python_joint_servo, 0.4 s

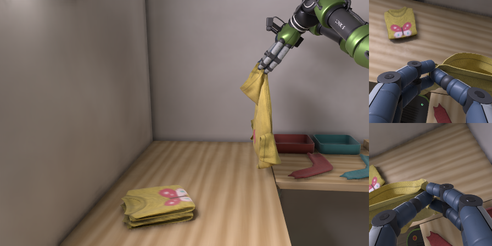R joints 42 -22 139 64 -105 67, 392 -284 396, 64 6 -77, -10 -98 -16, 0, tips 0 -6 144, 12 3 147, -12 4 145. L joints -60 -10 132 -16 -70 149, 368 -66 396, 58 12 -80, 24 -97 4, 0, tips 0 8 144, 12 -2 146, -12 -1 145. Torso joints 837. Base. Camera 283 991 467, 31 -92 -23, -95 -31 -3
right.servo_j([0.731, -0.382, 2.417, 1.122, -1.831, 1.172])
right.gripper.move(0.000)
right.move_thumb(0.000, -0.006, 0.144)
right.move_index(0.012, 0.003, 0.147)
right.move_middle(-0.012, 0.004, 0.145)
left.servo_j([-1.050, -0.180, 2.308, -0.275, -1.229, 2.603])
left.gripper.move(0.000)
left.move_thumb(0.000, 0.008, 0.144)
left.move_index(0.012, -0.002, 0.146)
left.move_middle(-0.012, -0.001, 0.145)
torso.move(0.837)
base.move(0.000, 0.000, 0.000)

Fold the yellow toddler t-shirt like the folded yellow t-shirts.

right.servo_j([0.767, -0.430, 2.381, 1.130, -1.802, 1.081])
right.gripper.move(0.001)
right.move_thumb(0.000, 0.022, 0.126)
right.move_index(0.012, -0.021, 0.133)
right.move_middle(-0.012, -0.016, 0.134)
left.servo_j([-1.096, -0.218, 2.276, -0.333, -1.169, 2.644])
left.move_thumb(0.000, -0.019, 0.127)
left.move_index(0.012, 0.020, 0.133)
left.move_middle(-0.012, 0.018, 0.134)
